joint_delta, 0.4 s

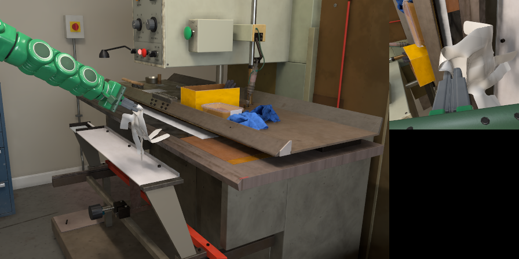R joints 0 11 -29 21 22 1 -55, 835 301 1014, 86 7 -51, -50 -4 -86, 2. Camera 306 -976 1295, 51 82 -25, 85 -52 1

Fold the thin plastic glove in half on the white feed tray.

R500500500500500500500503
